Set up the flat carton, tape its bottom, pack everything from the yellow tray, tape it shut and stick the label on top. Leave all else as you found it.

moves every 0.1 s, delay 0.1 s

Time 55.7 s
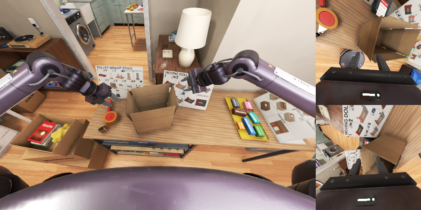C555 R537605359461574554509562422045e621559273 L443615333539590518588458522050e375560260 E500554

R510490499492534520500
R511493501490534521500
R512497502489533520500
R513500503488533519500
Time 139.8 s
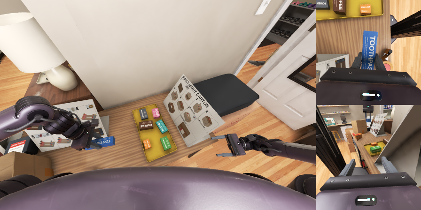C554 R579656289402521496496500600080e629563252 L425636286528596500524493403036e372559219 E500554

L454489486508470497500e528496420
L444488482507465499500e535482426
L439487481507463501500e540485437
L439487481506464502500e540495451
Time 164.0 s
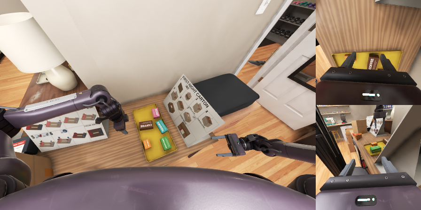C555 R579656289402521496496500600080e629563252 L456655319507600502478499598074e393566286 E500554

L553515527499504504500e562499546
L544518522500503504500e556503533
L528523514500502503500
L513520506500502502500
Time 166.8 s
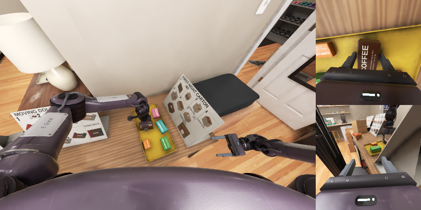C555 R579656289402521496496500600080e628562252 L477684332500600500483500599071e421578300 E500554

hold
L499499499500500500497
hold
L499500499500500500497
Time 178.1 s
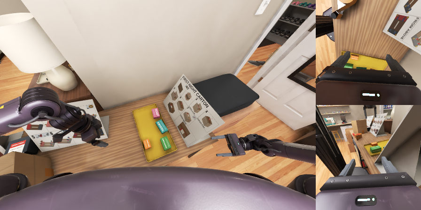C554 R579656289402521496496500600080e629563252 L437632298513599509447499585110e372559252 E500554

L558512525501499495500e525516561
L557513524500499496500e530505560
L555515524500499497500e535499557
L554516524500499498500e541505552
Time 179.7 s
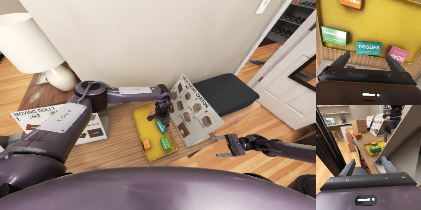C555 R579656289402521496496500600080e628562252 L506668330500600500451500587110e442570306 E500554

hold
hold
hold
L498499498
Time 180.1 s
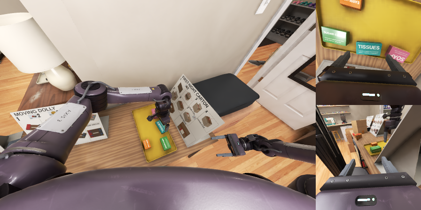C555 R579656289402521496496500600080e628562252 L506668330500600500451500587110e442570306 E500554

hold
hold
hold
L499508500
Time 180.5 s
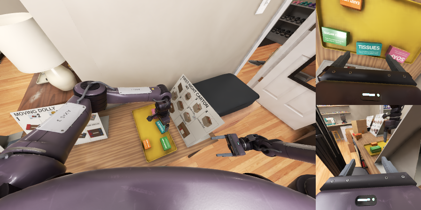C555 R579656289402521496496500600080e628562252 L506668330500600500451500587110e442570306 E500554

L498518500
L498528500500499500500
L498533500
L498529499
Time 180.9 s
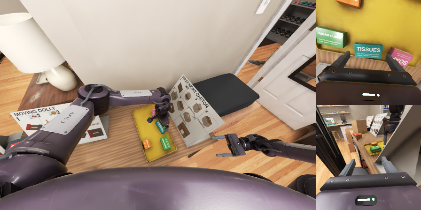C555 R579656289402521496496500600080e628562252 L506678331500600500451500587110e445576305 E500554

L499521499
L499511499501500500500
hold
hold
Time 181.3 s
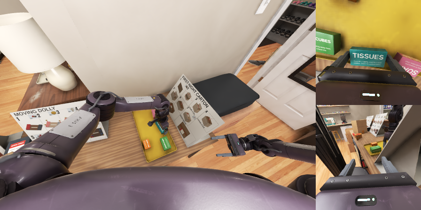C555 R579656289402521496496500600080e628562252 L506686331500600500451500587110e447579303 E500554

hold
hold
L499499500
hold
hold
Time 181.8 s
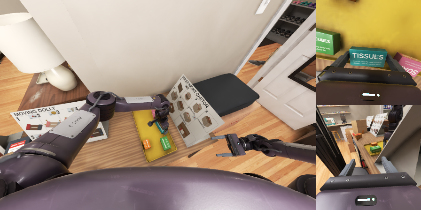C555 R579656289402521496496500600080e628562252 L506686331500600500451500587110e447579303 E500554

hold
L499499499500500500497
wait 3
L499499499500500500497
hold
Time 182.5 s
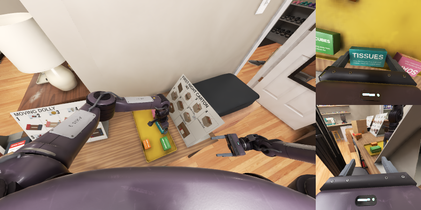C555 R579656289402521496496500600080e628562252 L506686331500600500451500587105e447579303 E500554

L499499499500500500497
hold
L499499499500500500497
hold
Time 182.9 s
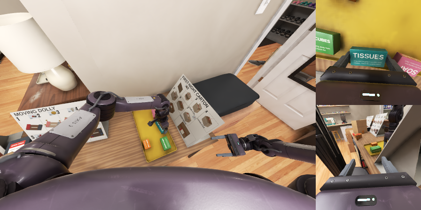C555 R579656289402521496496500600080e628562252 L506686331500600500451500587100e447579303 E500554

L499500499500500500497
hold
L499499498500500500497
hold
L499500499501500500497
hold
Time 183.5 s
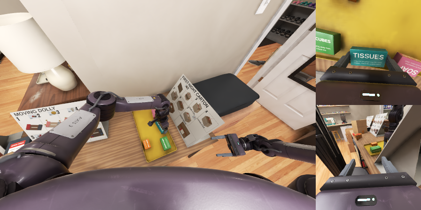C555 R579656289402521496496500600080e628562252 L506686331500600500451500587099e447579303 E500554

hold
L499500499500500500500
L499490499
L499474499
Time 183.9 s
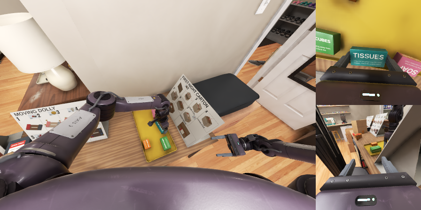C555 R579656289402521496496500600080e628562252 L506684331500600500451500587099e447579303 E500554

L493459497e483477508
L482451492e471473508
L470452486500499499500e459475504
L459457480e449477498
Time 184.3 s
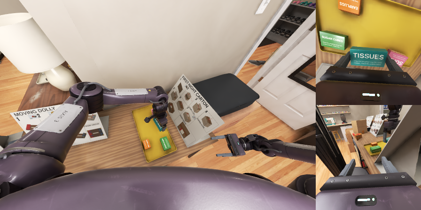C555 R579656289402521496496500600080e628562252 L499665328500600501450499587099e433568306 E500554

L452463477500500499500e446472493
L449468476500499498500e446471487
L448472475e445475480
L447474474500499499500e446473474
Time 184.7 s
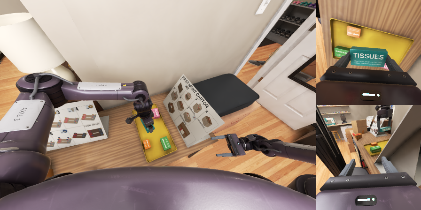C555 R579656289402521496496500600080e629562252 L478650318503600502449500586099e408556300 E500554

L446475474500499498500e447476466
L445477473e448484457
L444479473500500499500e448490447
L444479474501499498500e451494436
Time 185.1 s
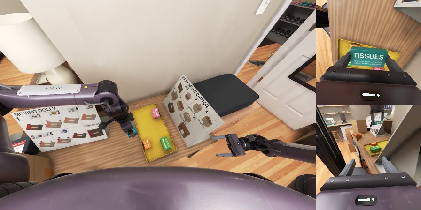C555 R579656289402521496496500600080e629563252 L454640306505600503449500586099e385548280 E500554

L444480474502499498500e459498428
L445482474502499498500
L444483474503499499500
L443483474505499499500
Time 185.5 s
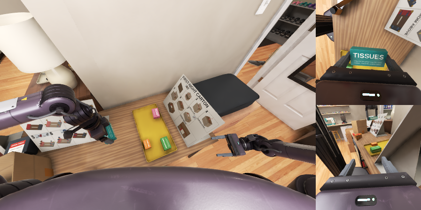C554 R579655289402521496496500600080e629563252 L430631295508599507447498585099e370550243 E500554

L444484475506500500500e502513407
L444485475507499501500e514502413
Re500501501 L443486475508499502500e524486419
L441487474507499504500e531472430
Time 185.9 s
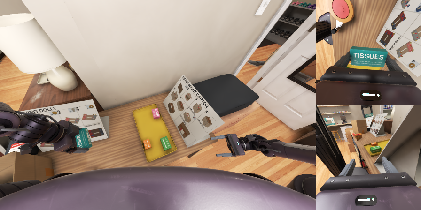C554 R579656289402521496496500600080e629563253 L406625285508598518446489584099e376552203 E500554

L441486475507499506500e535465445
L440487475506499507500
L440488474504499507500
L440490474502499507500
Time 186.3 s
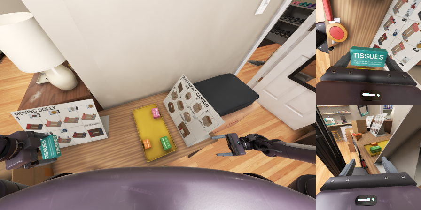C554 R579655289402521496496500600080e629562253 L379618274498596526447477582099e390540183 E500554

L440493473500499506500e513494487
L441494472499499505500e507494495
L441496471497499505500e501493501
L441499471495498504500e495492506
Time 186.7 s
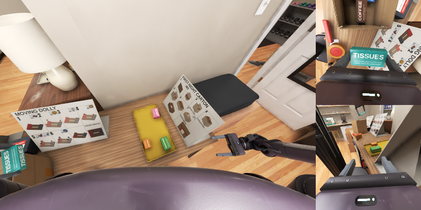C554 R579656290402521496496500600080e629563253 L353616261490596525448474582099e394537180 E500554

L443504471492499501500e484491519
L445511470486499496500
L455519475485499493500
L471526484488499493500e474491543
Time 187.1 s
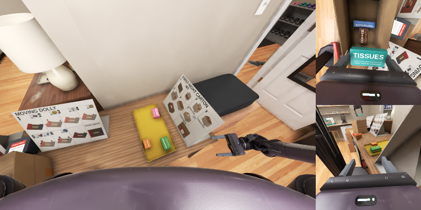C554 R579656290402521496496500600080e629563253 L330621249495600508446491584099e384533194 E500554

L486523490491499495500
L497511495
hold
hold
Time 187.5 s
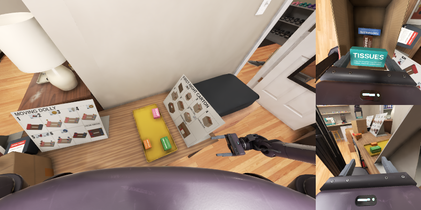C554 R580656289402521496496500600080e629563253 L326627246500600500446500584099e380532201 E500554

hold
hold
hold
L501501500
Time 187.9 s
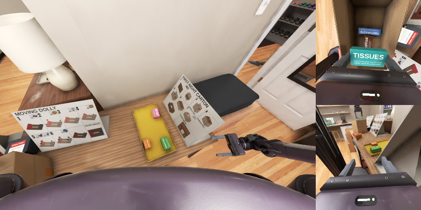C554 R579656289402521496496500600080e629563253 L326627247500600500445500584099e380532201 E500554

L501500500
hold
hold
hold
L502512498
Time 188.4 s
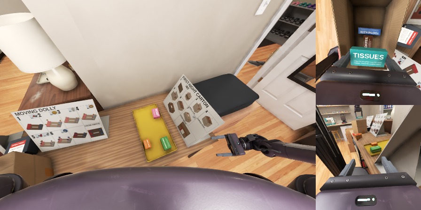C554 R579656289402521496496500600080e629563253 L326627247500600500445500584099e380532202 E500554

L503526497
L503540499
L503549501
L504553501
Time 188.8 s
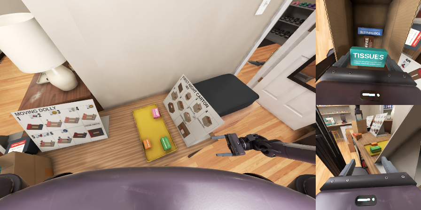C554 R579656289402521496496500600080e629563253 L327641247500600500445500584099e377537205 E500554

L504552501
L503547501500500500500
L502540500e492518519
L502529500
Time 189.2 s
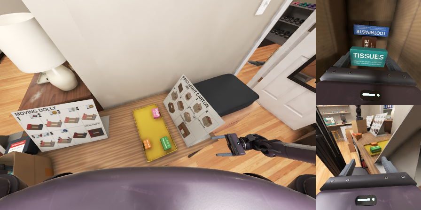C554 R580656289402521496496500600080e629563253 L329664247500600499445501584099e373545214 E500554

L502518500
L502509499
hold
hold
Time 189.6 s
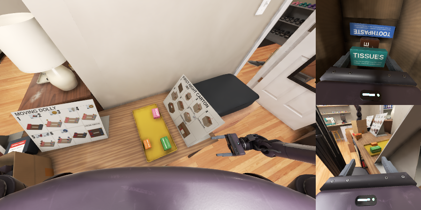C554 R580656289402521496496500600080e629563253 L329671248500600500445500584099e372547217 E500554

hold
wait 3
L501499498
hold
hold
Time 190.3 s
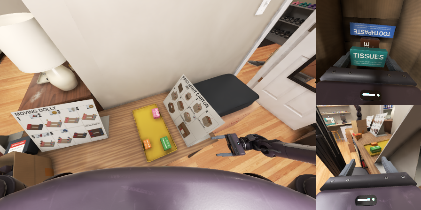C554 R579656289402521496496500600080e629563253 L330671247500600500445500584099e372547216 E500554

hold
L500499499501500500511
hold
L501499499500500500500
hold
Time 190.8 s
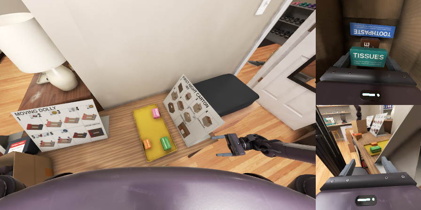C554 R579656289402521496496500600080e629563253 L330671247500600500445500584110e372547216 E500554

hold
hold
L500499499
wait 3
L500491499
L500475499
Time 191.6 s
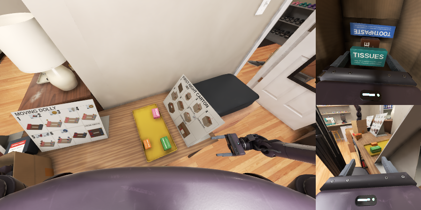C554 R579656289402521496496500600080e629563253 L330670247500600500445500584110e372546215 E500554

L501457499
L501443499
L502437499e513482474
L505436501500502500500
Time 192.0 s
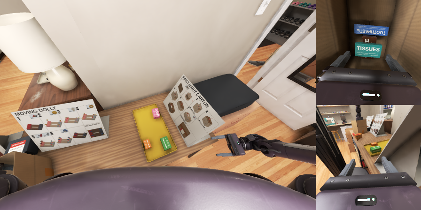C554 R579656289402521496496500600080e629563253 L329650247500600500445500584110e377538204 E500554

L516444508501505500500
L534458518502509500500
L548472526503512500500
L555483529503514500500e508498488
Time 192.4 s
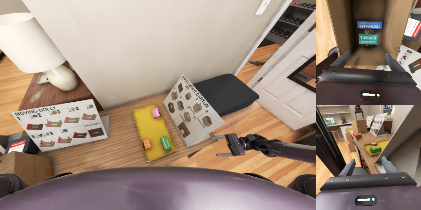C554 R579656289402521496496500600080e629563253 L339628253499600503454497589110e383531196 E500554

L558490530503515501500e504504493
L558495531503515501500
L558498530503516501500
L558500531504517501500
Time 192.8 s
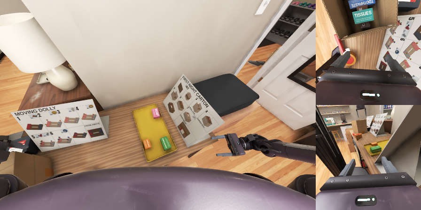C554 R579656289402521496496500600080e629563253 L364624267497600507475493597110e383532195 E500554

L557501531504518502500
L557503530504519503500e485511524
L557505530504519503500e481516532
L556505531504519503500e479518544
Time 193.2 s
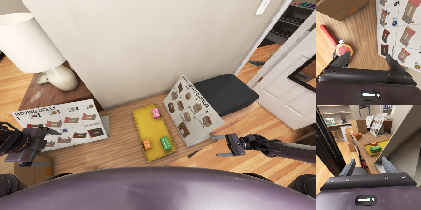C554 R579655289402521496496500600080e629562253 L390625281496599513504487599110e377536205 E500554

L556506531504519502500e480520553
L556508531505519502500
L557508531506519502500
L557508531506518502500
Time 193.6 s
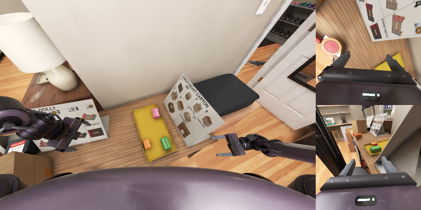C554 R579655289402521496496500600080e629563253 L415628295497598521533481592110e369547230 E500554

L557509531506517501500
L556511531507517501500e514530567
L556512531507516501500
L556512532506515501500e527519563
